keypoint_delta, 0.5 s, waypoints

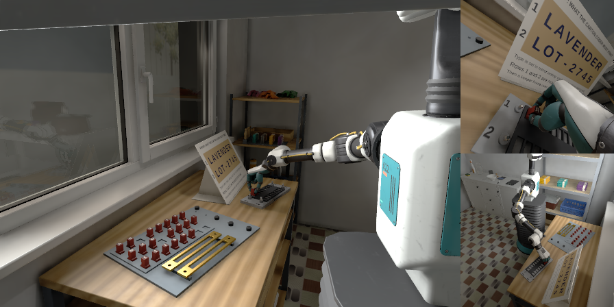R 115 491 1260, -9 100 5, -80 -10 59, 5, tips 15 31 125, 16 58 126, 6 44 70, -10 41 61, -22 39 56. Base. Camera 544, 0 25 97, 100 -2 0

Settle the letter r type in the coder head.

R499504499497499503504499498t501506498i501494498m500500501r500500500l500500501 B500500500
